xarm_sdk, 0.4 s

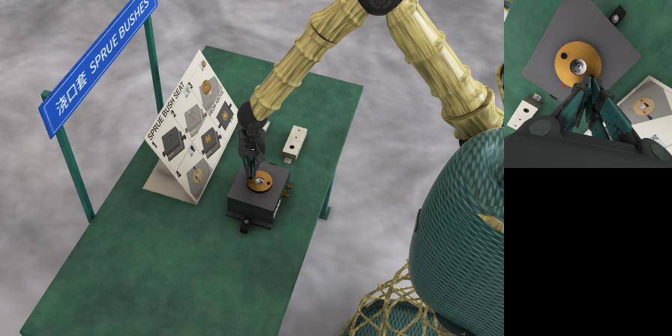R 697 -134 128, 0 -1 -100, 93 36 0, 4. Camera 392 901 1477, 17 -60 -78, -95 -31 2
arm.set_servo_cartesian([696.7, -134.2, 128.2, 179.9, 0.5, 111.0])
arm.set_gripper_position(31)

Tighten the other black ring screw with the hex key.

arm.set_servo_cartesian([698.6, -135.6, 134.7, 180.1, -0.1, 116.0])
arm.set_gripper_position(0)
